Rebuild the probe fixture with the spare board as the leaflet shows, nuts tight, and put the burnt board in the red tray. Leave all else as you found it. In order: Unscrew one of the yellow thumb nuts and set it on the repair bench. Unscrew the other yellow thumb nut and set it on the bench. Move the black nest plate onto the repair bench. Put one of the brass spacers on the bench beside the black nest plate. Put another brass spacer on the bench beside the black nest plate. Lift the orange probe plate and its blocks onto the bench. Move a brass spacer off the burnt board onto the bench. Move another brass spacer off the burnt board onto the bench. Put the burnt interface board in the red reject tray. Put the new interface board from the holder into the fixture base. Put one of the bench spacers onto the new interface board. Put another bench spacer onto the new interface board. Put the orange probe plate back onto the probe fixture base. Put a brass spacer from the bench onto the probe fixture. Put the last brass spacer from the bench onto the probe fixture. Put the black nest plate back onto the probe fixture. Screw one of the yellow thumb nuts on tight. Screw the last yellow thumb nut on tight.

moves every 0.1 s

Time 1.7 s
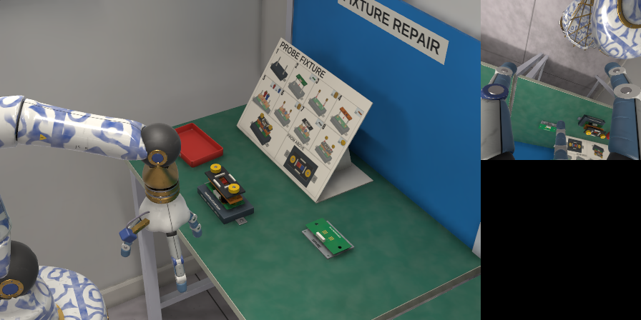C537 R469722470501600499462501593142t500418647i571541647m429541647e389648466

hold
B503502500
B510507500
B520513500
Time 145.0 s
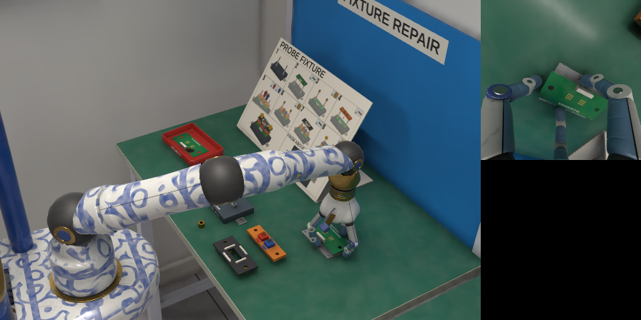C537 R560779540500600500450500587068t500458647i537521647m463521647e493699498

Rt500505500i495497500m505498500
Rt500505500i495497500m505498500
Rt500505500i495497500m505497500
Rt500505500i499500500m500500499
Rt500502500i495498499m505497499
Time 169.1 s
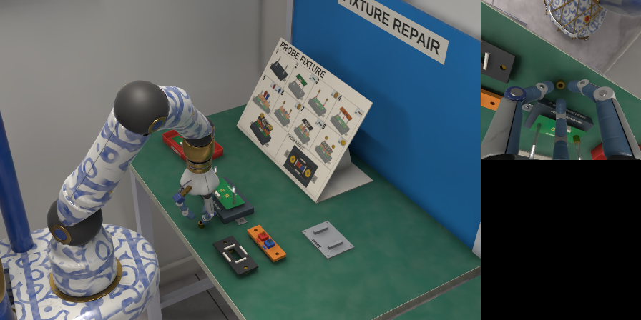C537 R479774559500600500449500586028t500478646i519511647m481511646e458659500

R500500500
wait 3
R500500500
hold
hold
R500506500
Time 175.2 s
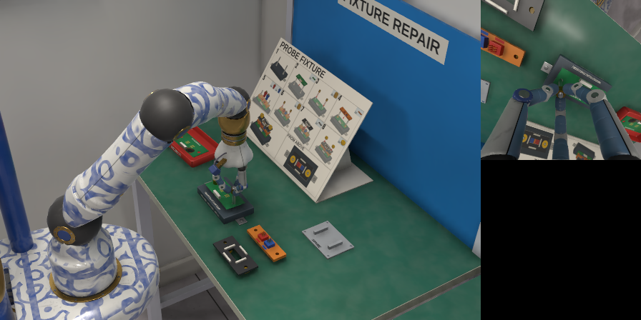C537 R499763572500600500450500586011t500487646i511506647m487507646e469666504

R500505499
R500511499
R500515500e509507501
R499516501
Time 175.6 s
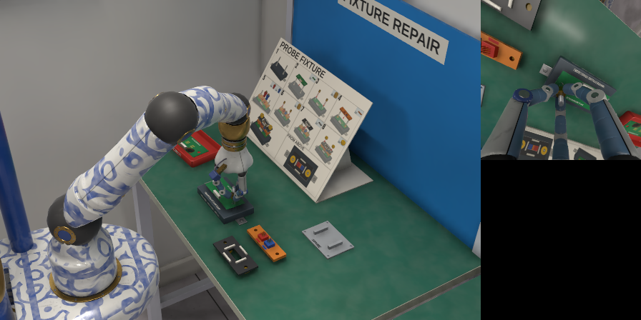C537 R499767571500600500450500586011t500487646i511506647m487507646e471668505

R499515500
R500511499
R500506500
hold
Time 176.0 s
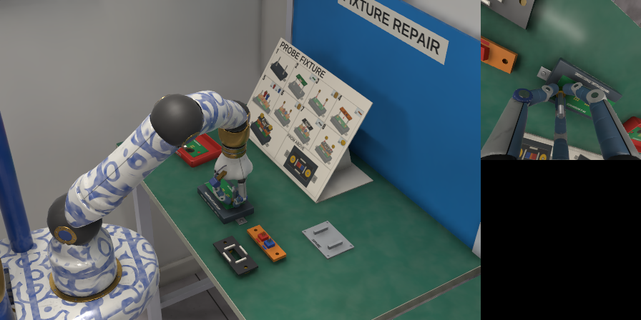C537 R499772572500600500450500586010t500487646i510506647m487507646e473669506

hold
Rt500503499i496498498m505498498
Rt500499500i500500501m501500500
R500500500i501501500m499500500
Rt500498500i501501500m498501500
Rt500498500i502501500
Rt500497500i503502500m498502500
Rt500492500i510506500m493504500
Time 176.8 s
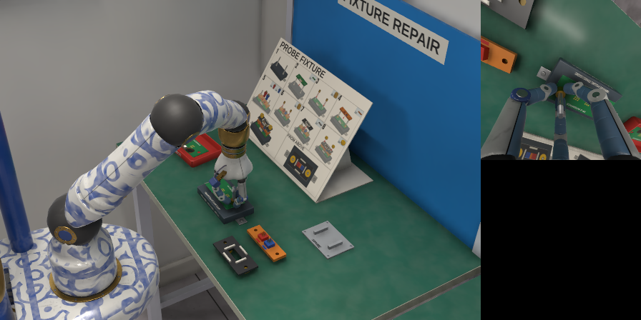C537 R499772572500600500450500586016t500484647i512507647m485508647e473669506

Rt500487500i517510499m489507500
Rt500483500i522513498m485509500
Rt500485500i515509499m487508500
Ri507504500
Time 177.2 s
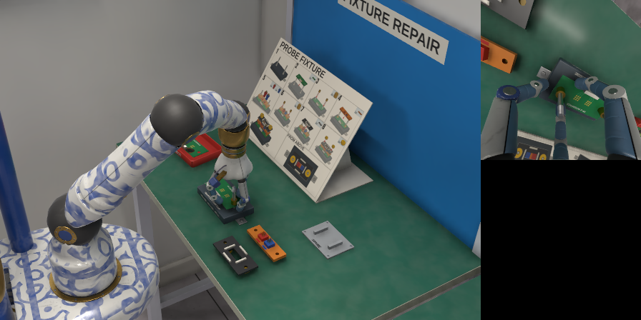C537 R499772572500600500450500586052t500467647i532518646m471516647e473669506

hold
Ri499499501
Rm501500500
Rm501500500
hold
R500496500
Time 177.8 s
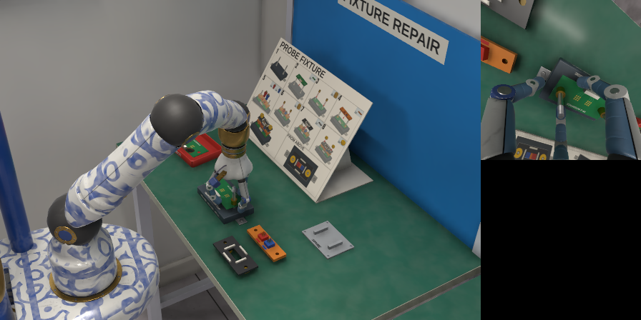C537 R499772572500600500450500586058t500463647i532518647m468519647e473669506

R500491500
R500483500
R500475500
R501471498
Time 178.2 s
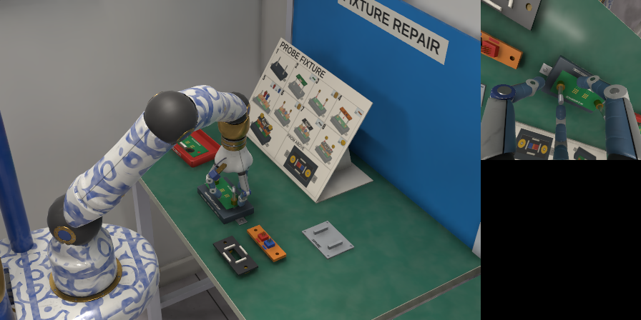C537 R499765572500600500450500586058t500463647i532518647m468519647e470667504

R503470496
R507477490
R512488481
R518497471e499502481
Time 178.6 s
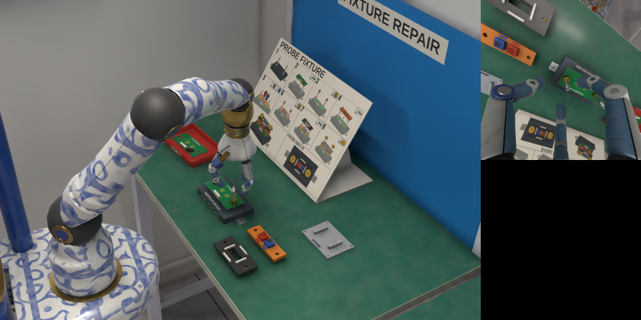C537 R502755567500600500450500586058t500463647i532518647m468519647e465663500

R523503462e501505476
R526507457
R527509455500499500500
R527510455
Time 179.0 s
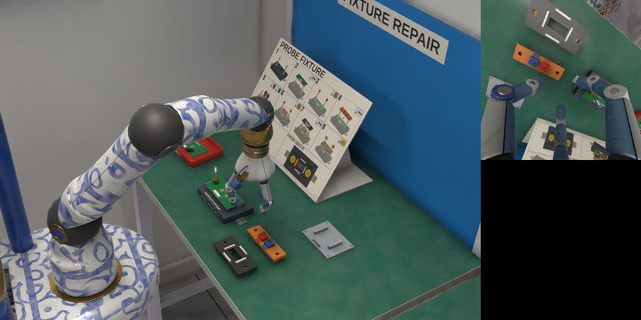C537 R513758549500600501449499586058t500463647i532518647m468519647e465666490

R526510458
R522511464
R517513473
R510515483499499499500
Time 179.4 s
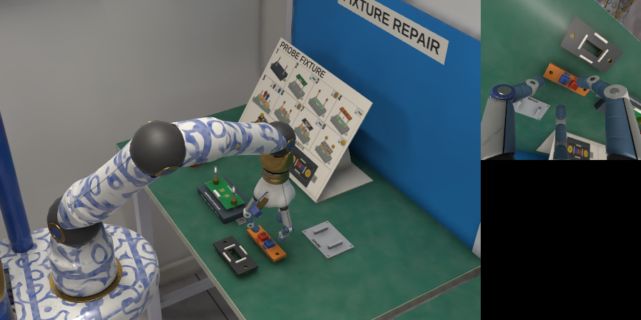C537 R522763533499600501449499586058t500463647i532518647m468519647e467670482

R505514492
R501510498
hold
hold
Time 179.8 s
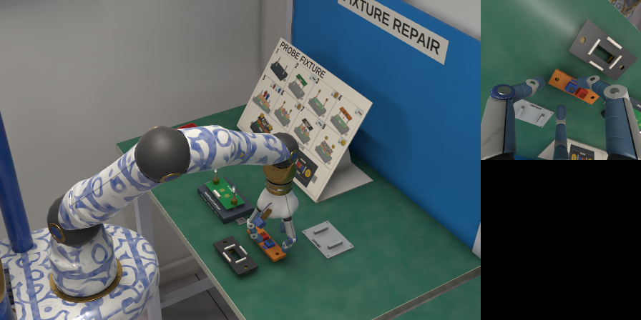C537 R524767531500600500448500585058t500463647i532518647m468519647e469671482

hold
hold
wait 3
R500505500e503505496
R500512500e506507496
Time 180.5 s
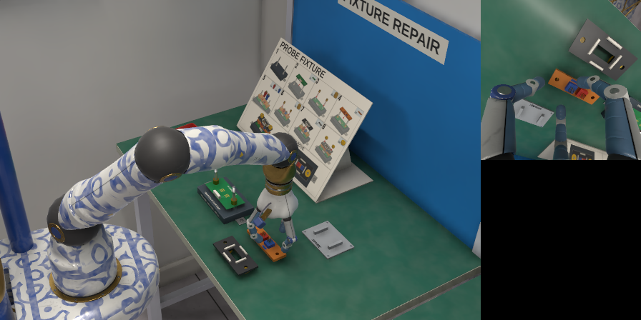C537 R524768531500600500448500586058t500463647i532518647m468519647e469672481

R500518499
R500521500
R500519501
R500515500
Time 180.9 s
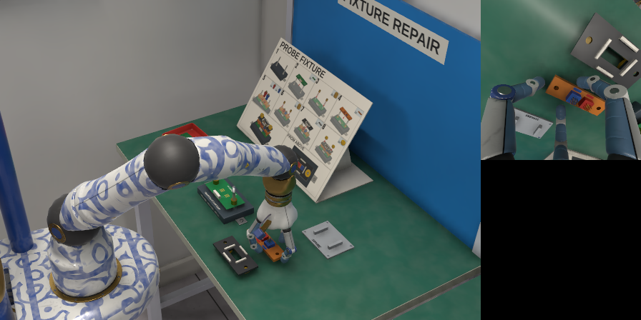C537 R524775531500600500448500586058t500463647i532518647m468519647e473676481

R499507500
R499502500
hold
hold
Rt500505500i496498500m504497500
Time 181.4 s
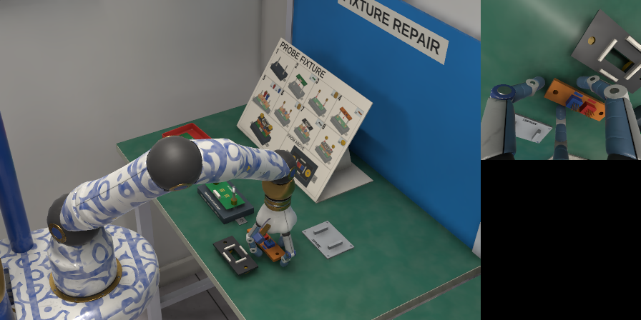C537 R524778531500600500448500585058t500463647i532518647m468519647e474676481

hold
Rt500505500i496498500m504498500
Rt500505500i496498500m504498500
Rt500505500i496498500m504498500
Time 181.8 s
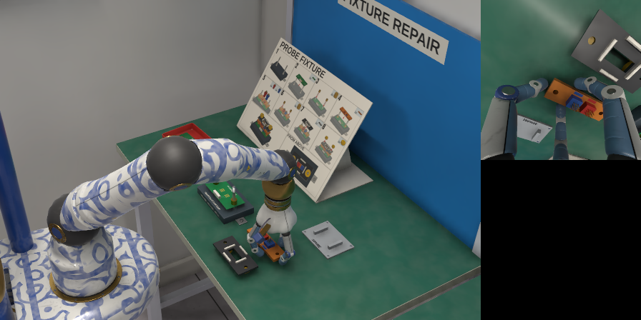C537 R524778531500600500448500585049t500468647i528516647m472516647e474676481

Rt500505500i496498500m504498500
Rt500505500i496497500m504498500
Rt500501500i496497500m505497500
Rt500501499i499499499m502499499
Rt500505498i494497497m506496497
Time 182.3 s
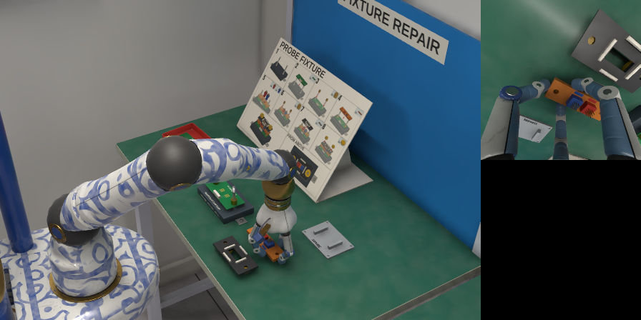C537 R524778531500600500448500585040t500472647i525514647m475514647e474676481

Rt500510496i489495495m511494495
Rt500511496i487493495m513493495
hold
hold
R500494500m512493495
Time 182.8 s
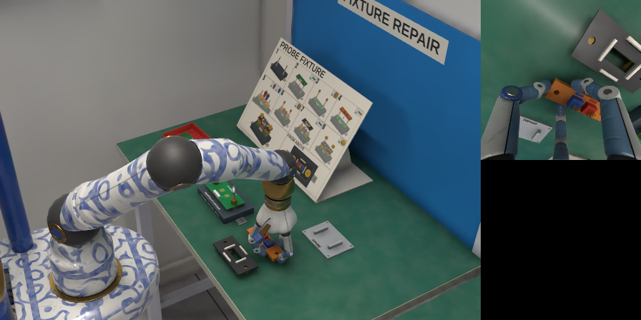C537 R524778531500600500448500585037t500475646i523513646m476514646e474676481

R500487500
R499479502
R497473505
R492472513
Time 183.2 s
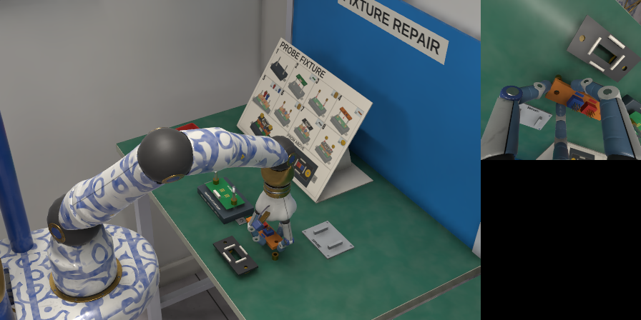C537 R523768533500600500448501586037t500475646i523513646m476514646e470672482

R487473522
R482473531
R478471537e492488516
R475475542500501501500
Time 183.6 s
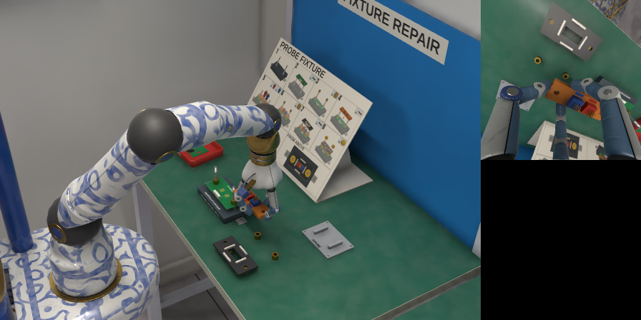C537 R514756547501600500448501586037t500475646i523513646m476514646e465666488

R474481544
R473488546
R474493544
R478496537
